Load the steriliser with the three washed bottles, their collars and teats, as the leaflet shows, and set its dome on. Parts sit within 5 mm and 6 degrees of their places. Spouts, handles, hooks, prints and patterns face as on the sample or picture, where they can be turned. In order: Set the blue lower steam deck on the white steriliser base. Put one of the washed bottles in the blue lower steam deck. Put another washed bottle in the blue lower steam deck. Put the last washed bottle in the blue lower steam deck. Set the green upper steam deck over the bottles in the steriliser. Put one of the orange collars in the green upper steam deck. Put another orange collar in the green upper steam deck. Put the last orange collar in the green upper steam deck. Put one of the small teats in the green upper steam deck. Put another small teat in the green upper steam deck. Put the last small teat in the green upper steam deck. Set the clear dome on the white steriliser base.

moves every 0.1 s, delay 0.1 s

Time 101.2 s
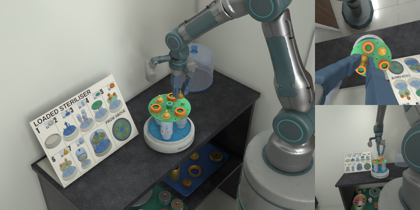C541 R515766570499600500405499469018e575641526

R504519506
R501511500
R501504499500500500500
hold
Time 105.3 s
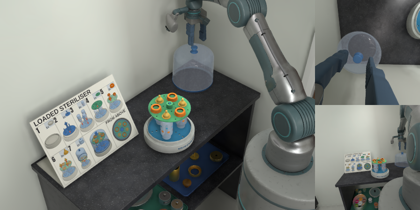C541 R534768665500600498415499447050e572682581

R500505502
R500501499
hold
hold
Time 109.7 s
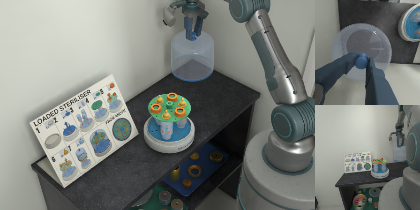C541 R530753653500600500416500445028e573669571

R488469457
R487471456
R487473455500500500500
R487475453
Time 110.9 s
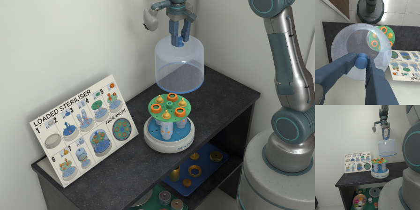C541 R512724594500600501416501446028e579641530

R485490451
R486498453
R488506459
R492513473
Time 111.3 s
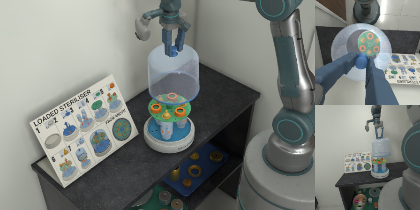C541 R506723574500600501416501446028e581637520

R497514487
R500509496
R501502499500501500500
R501498500
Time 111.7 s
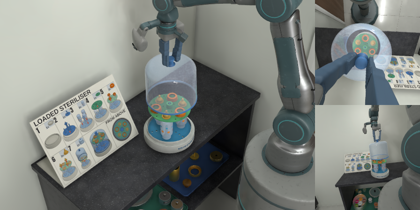C541 R504728569500600500416500446028e581637518

hold
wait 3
R502499501
R502500501
R502499500
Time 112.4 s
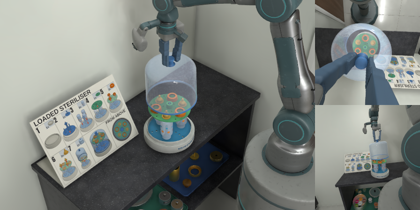C541 R504728569500600500416500446028e581637518

hold
hold
R501505499499499502500
R500515499497499504500
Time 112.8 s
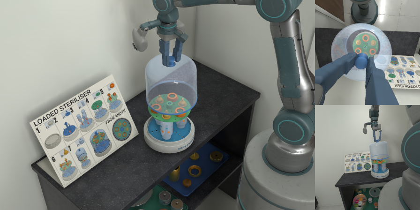C541 R504729569499600500416499446028e581637519

R501525500
R501532500
R501536499
R501535499
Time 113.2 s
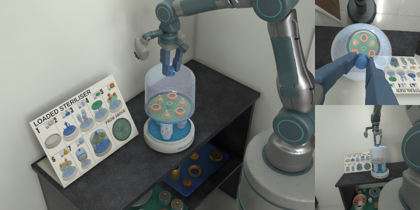C541 R504743569497600498416496446028e578639521

R502535499
R501535500
R501534500
R501530499
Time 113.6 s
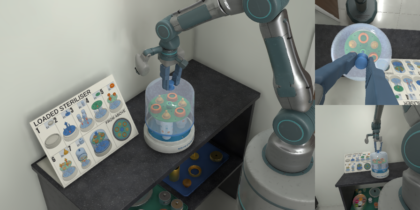C541 R504760569497600498416496446028e572642526

R501522499
R502515499500500500500
R502508499
R501504499
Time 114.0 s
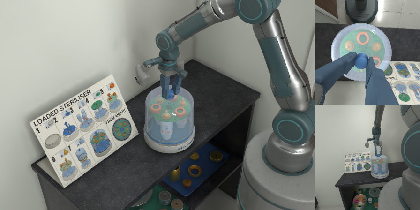C541 R504768569496600498416496446028e568644528

hold
hold
hold
R501500499500500500512
hold
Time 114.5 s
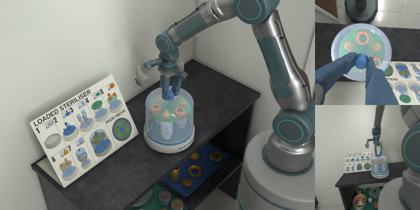C541 R504768569497600497416496446028e568644528

hold
R501499500
R501494500
R501487499
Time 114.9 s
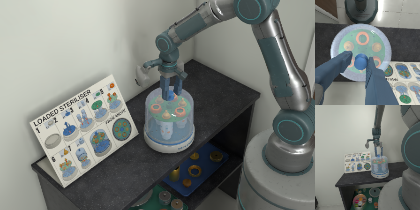C541 R504769569497600497416496446040e568644528

R501475497
R503464495
R508460489
R515464480
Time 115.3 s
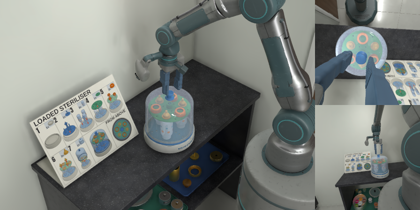C541 R504759568497600498416496446040e572641525

R518472477
R515481481
R510490489
R504496495
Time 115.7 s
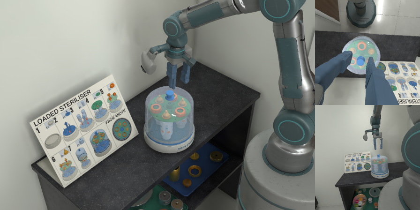C541 R511746559496600498416496446040e584636516

hold
hold
hold
hold
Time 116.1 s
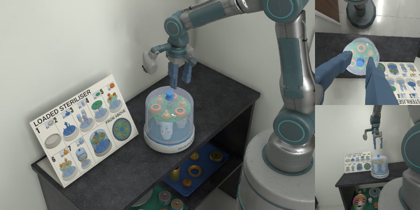C541 R511746559497600497416496446040e584636516

R501499500
hold
hold
hold
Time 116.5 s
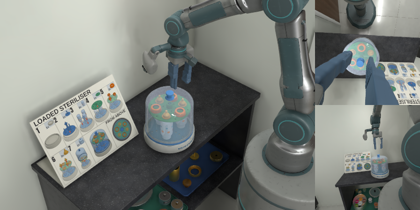C541 R511746559497600497416496446040e584636516

hold
hold
hold
hold
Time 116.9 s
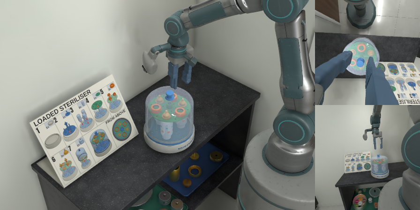C541 R511746559497600497416496446040e584636516

done
